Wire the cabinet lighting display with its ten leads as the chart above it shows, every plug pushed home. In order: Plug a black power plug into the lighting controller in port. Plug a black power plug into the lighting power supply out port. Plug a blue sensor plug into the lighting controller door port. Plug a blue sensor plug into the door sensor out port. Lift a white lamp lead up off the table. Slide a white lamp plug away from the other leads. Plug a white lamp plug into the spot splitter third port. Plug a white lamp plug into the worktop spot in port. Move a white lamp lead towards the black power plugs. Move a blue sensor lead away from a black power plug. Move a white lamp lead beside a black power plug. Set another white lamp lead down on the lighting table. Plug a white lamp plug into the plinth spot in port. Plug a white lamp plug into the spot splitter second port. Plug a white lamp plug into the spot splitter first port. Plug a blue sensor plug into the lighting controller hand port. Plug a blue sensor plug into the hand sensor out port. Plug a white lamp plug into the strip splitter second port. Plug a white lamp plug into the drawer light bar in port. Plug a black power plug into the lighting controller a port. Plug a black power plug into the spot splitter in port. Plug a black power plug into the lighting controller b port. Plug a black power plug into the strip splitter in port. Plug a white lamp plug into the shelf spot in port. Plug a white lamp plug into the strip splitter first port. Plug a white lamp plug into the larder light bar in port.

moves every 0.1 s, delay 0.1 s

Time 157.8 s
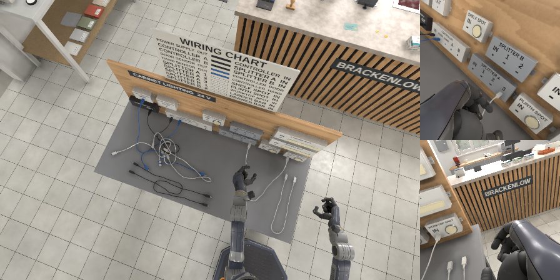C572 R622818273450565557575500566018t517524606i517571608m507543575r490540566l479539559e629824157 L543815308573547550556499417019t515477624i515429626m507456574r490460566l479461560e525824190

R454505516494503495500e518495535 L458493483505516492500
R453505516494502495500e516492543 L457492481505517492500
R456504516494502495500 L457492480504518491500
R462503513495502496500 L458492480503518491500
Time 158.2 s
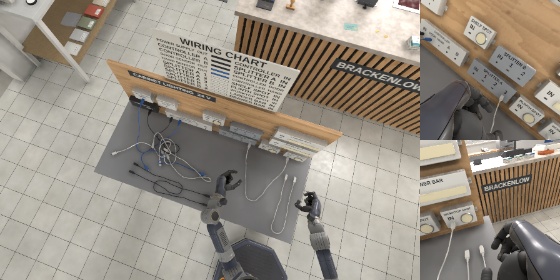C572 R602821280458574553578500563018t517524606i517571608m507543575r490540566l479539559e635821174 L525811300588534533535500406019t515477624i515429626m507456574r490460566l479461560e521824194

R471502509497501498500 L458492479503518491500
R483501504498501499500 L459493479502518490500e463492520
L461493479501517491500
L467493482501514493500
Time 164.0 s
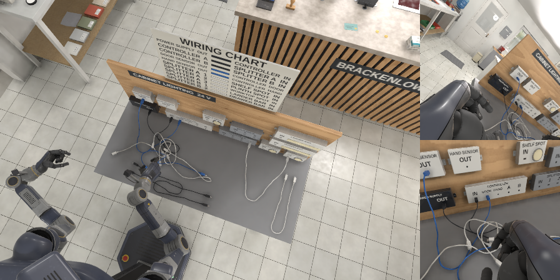C572 R417822323460576550578500563018t517524606i517571608m507543575r490540566l479539559e458818222 L322806325599514500500500400019t515477624i515429626m507456574r490460566l479461560e324818245

hold
R501497510t500501500i500498500
R504495523i500498499m500500499
R509498534t500504499i500496498m500500497r500500498l500501498
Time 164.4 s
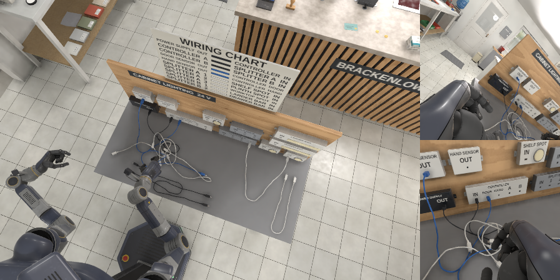C572 R418821328460577550578500563017t517524606i517570608m507543575r490540566l479539559e459816227 L322806325599514500500500400019t515477624i515429626m507456574r490460566l479461560e323818245

R513503540t500500499i500499500m500501500r500500501l501500500 L502499499
R515507544500501500500t500502499i500497499m500500499r500500499l500500499
R516509544t500499501i500500501m500500501r500500501l500500501
R516509540t500502500i500498499m500500499r500500499l500500499
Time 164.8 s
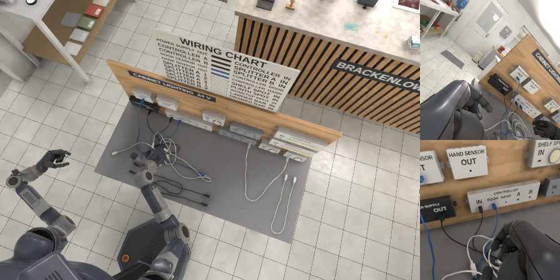C572 R424824347460577550579501562014t517526606i517567607m507543573r490540565l479539558e459809238 L322806325599514500500500400019t515477624i515429626m507456574r490460566l479461560e324818245

R514508536t500500501i500500501m500500501r500500501l500500501e502481523
R511507528
R510505520i500501501
R505502510
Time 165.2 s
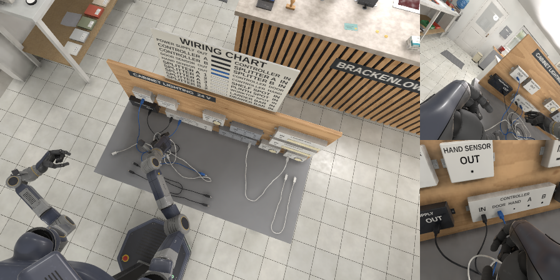C572 R429828361460577550578501562014t517526607i517567608m507543574r490540566l478539559e459803246 L322806325599514500501500400019t515477624i515429626m507456574r490460566l479461560e324818245

hold
hold
R501499498
hold
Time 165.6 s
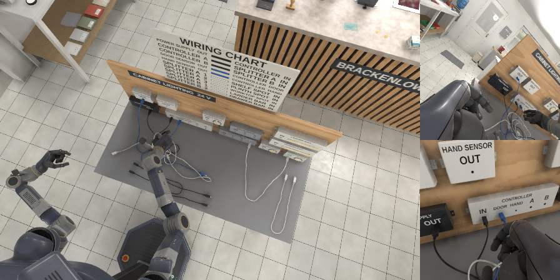C572 R429828361460577550579500562014t517526607i517568608m507543574r490540566l478539559e459802247 L322806325599514500500500400019t515477624i515429626m507456574r490460566l479461560e324818245

hold
R501508504496501496500t500502499i500498499
R502516508492502493500t501504499i501496499m500500498r500500498l501500498
R500519510490502492500t500501500i500499500m499500500r499500500l501500500
R499518509490502492500
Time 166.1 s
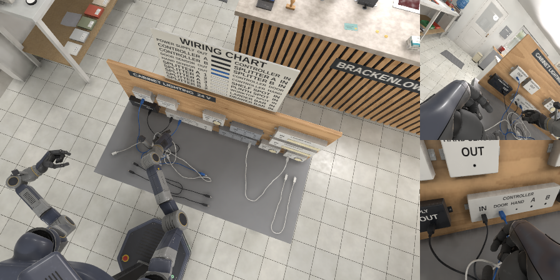C572 R430833364466583544580500560011t517528606i518565607m507543573r490540565l479539559e455796253 L322806325599514500500500400019t515477624i515429626m507456574r490460566l479461560e324818245

R497515507491501493500m500500501r500500501l500500501
R497511504493501495500t500499500
R499505501
hold
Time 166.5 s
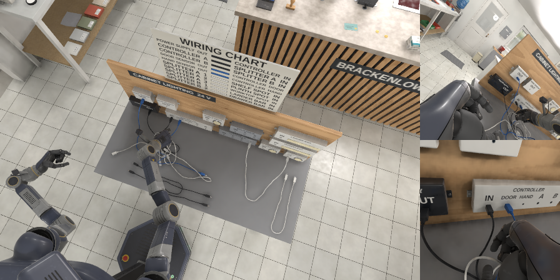C572 R429840367475591534581500559012t517527606i517566608m506543574r490540566l479539559e447788259 L322806325599514500500500400019t515477624i515429626m507456574r490460566l479461560e324818245

hold
R501499498t500504500i500496500
Rt500505500i500495500
hold
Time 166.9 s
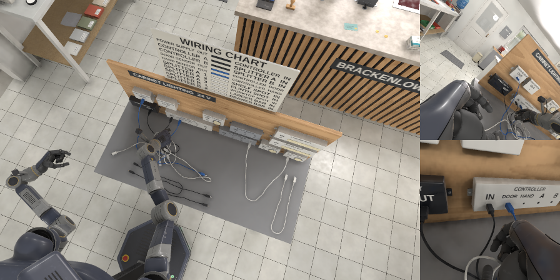C572 R429840367475590534581500559010t517529606i518565608m506543574r490540566l479539559e447788259 L322806325599514500500500400019t515477624i515429626m507456574r490460566l479461560e324818245

Ri501495500
Rt500502500i500495500
hold
Rt500502500i500495500
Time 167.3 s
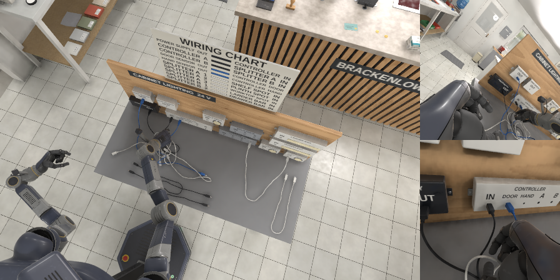C572 R429840367475591534581500559003t517533606i518559608m506543574r490540566l479539559e447788259 L322806325599514500500500400019t515477624i515429626m507456574r490460566l479461560e324818245

Rt501503500i501495500
Ri501495500
Rt500503500i500495500
Rt500503500i501495499
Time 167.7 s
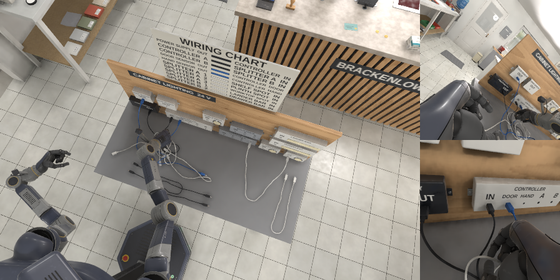C572 R429840367475591534581500559000t518536606i519553608m507543574r490540566l479539559e447788259 L322806325599514500500500400019t515477624i515429626m507456574r490460566l479461560e324818245

Rt500504500i501495499
Rt500505499i501495498
Rt500505499
Rt500503498i500497498
Rt500505497i501495496m500500498r500500498l500500498
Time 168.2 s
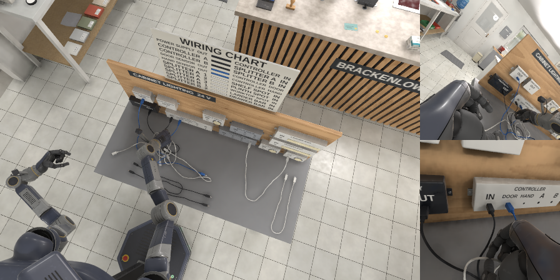C572 R429840367475590534581500559000t518537607i519551609m507543574r490540566l479539559e447788259 L322806325599514500500500400019t515477624i515429626m507456574r490460566l479461560e324818245

Rt501507495i502492494m500500497r500500497
Rm500500497l501500497
Ri501493496m500500497r500500497
Rm500500497r500500497l501501497
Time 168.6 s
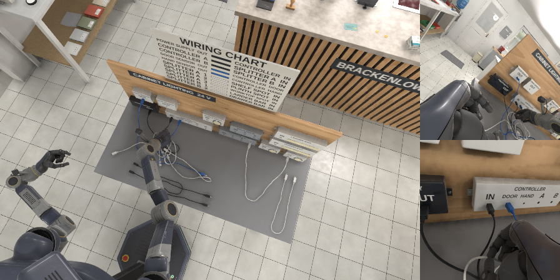C572 R429840367475590534581500559000t518538606i519550607m507543571r490540563l479539557e447788259 L322806325599514500500500400019t515477624i515429626m507456574r490460566l479461560e324818245

Rm500500497
Rm500500497r500500497l500500498
Rt500507497m500500497l500500498
Rm500500497r500501497l500500498
Rm500500497l500501498
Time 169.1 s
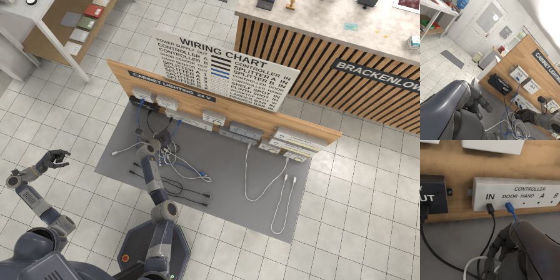C572 R429840367475590534581500559000t518538606i520550607m507544566r490540559l479540553e447788259 L322806325599514500500500400019t515477624i515429626m507456574r490460566l479461560e324818245

hold
R501498498m500501498r499501499l500501499
Rl500501499
Rm500501499r500501499
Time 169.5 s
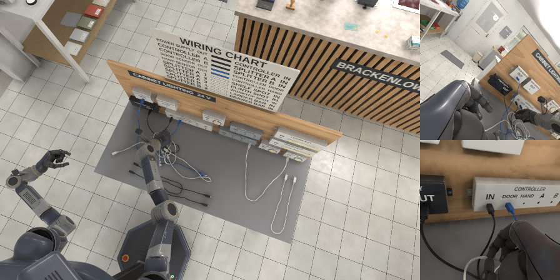C572 R429840367475590534581500559000t518538606i520550607m507544564r490541557l478541552e448788259 L322806325599514500500500400019t515477624i515429626m507456574r490460566l479461560e324818245

Rr500501499l500501499
hold
R501495497r500501499
R502487495
R504480494500501500500
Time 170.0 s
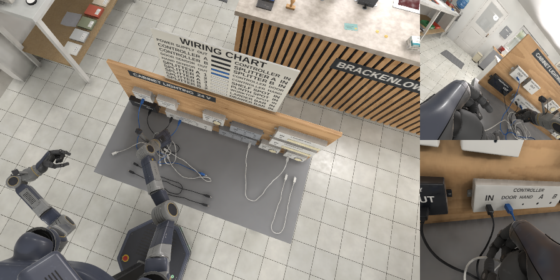C572 R429837366475591534581500559000t518538606i520550607m507545563r490542556l478542551e449789258 L322806325599514500500500400019t515477624i515429626m507456574r490460566l479461560e324818245

R505474493500502500500
R505471491500506500500
R505472490501512500500
R506474488501516501500
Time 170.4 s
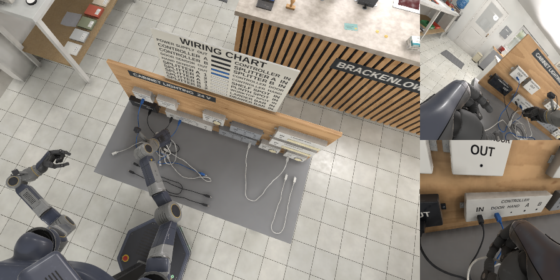C572 R431826363479590537586499551000t518538606i520550607m507545563r490543556l478542551e451790258 L322806325599514500500500400019t515477624i515429626m507456574r490460566l479461560e324818245

R507476486501518501500
R508477484501518500500
R509479483501518500500
R511482481501518500500e499494504
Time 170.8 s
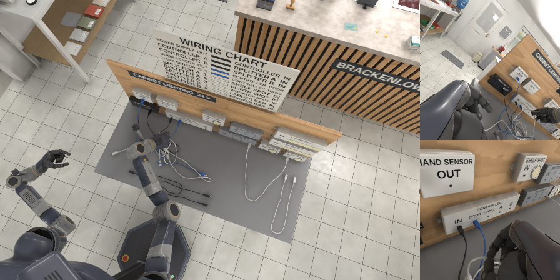C572 R435816357489589543597500526000t518538606i520550607m507545563r490543556l478542551e449788259 L322806325599514500500500400019t515477624i515429626m507456574r490460566l479461560e324818245

R513485480501518500500
R516488481501518500500
R518493481501518500500
R520497481501518500500
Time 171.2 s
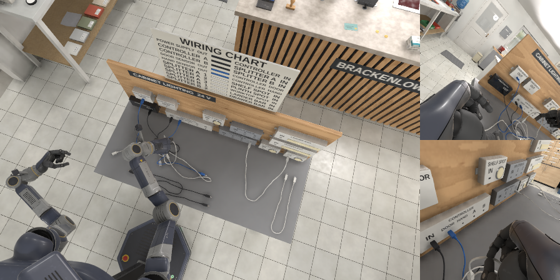C572 R442811349501589546600500499000t518538606i520550607m507545563r490543556l478542551e450788259 L322806325599514500500500400019t515477624i515429626m507456574r490460566l479461560e324818245

R521502482501518500500
R521504483501518500500
R521507483501518500500
R521508484501518500500
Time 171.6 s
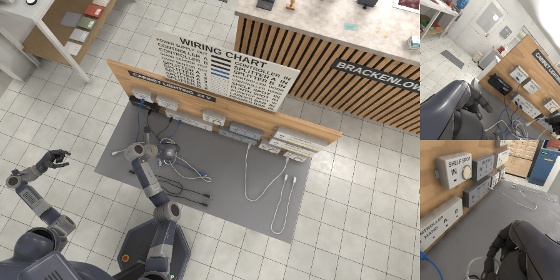C572 R451813342513588546596500472000t518538606i520550607m507545563r490543556l478542551e450789258 L322806325599514500500500400019t515477624i515429626m507456574r490460566l479461560e324818245

R520510485500518499500
R520510485501517499500
R520511485501517500500
R520512486501517500500
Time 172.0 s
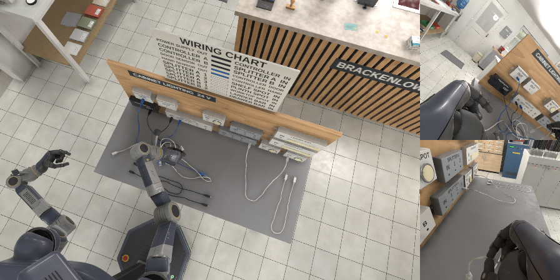C572 R460818336526587542585500447000t518538606i520550608m507545563r490543556l478542551e450790258 L322806325599514500500500400019t515477624i515429626m507456574r490460566l479461560e324818245

R518511488501516499500
R513507490500512499500
R506502494500506500500
hold
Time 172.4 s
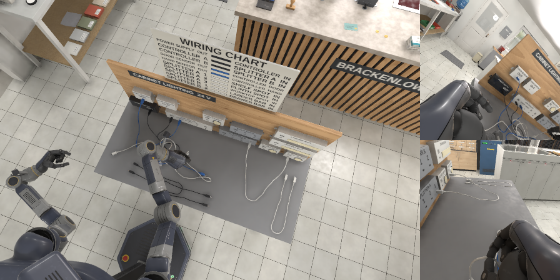C572 R466821332534587537574500433000t518538606i520550608m507545563r490543556l478542551e450789258 L322806325599514500500500400019t515477624i515429626m507456574r490460566l479461560e324818245

hold
hold
R501500499
hold
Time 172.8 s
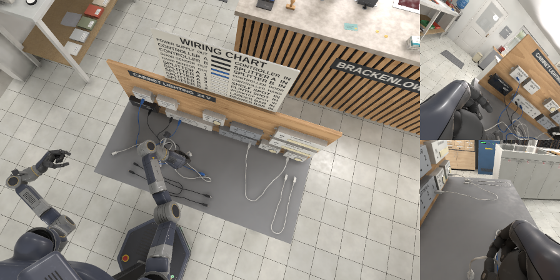C572 R466821332534587537574500433000t518538606i520550608m507545563r490543556l478542551e450789258 L322806325599514500500500400019t515477624i515429626m507456574r490460566l479461560e324818245

hold
hold
hold
hold
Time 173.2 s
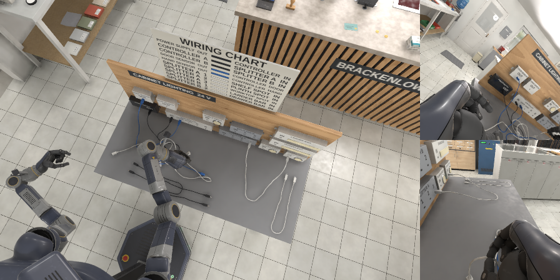C572 R466822332534587537574500433000t518538606i520550608m507545563r490543556l478542551e450789258 L322806325599514500500500400019t515477624i515429626m507456574r490460566l479461560e324818245

hold
hold
hold
hold
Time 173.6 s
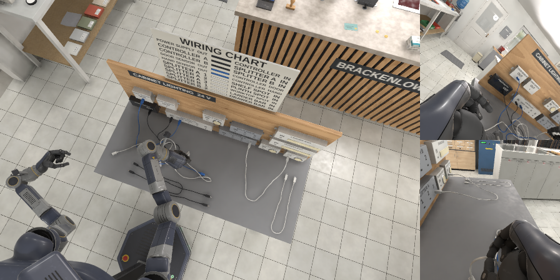C572 R466822332534587537574500433000t518538606i520550608m507545563r490543556l478542551e450789258 L322806325599514500500500400019t515477624i515429626m507456574r490460566l479461560e324818245

hold
hold
hold
hold
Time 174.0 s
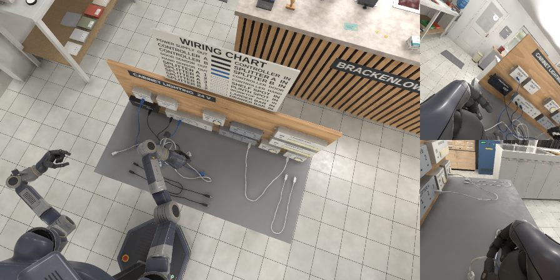C572 R466822332534587537574500433000t518538606i520550608m507545563r490543556l478542551e450789258 L322806325599514500500500400019t515477624i515429626m507456574r490460566l479461560e324818245

hold
hold
hold
hold
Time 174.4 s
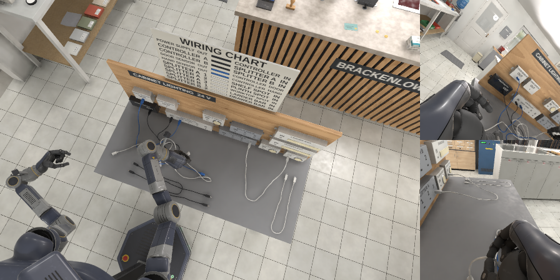C572 R466822332534587537574500433000t518538606i520550608m507545563r490543556l478542551e450789258 L322806325599514500500500400019t515477624i515429626m507456574r490460566l479461560e324818245

hold
hold
hold
hold
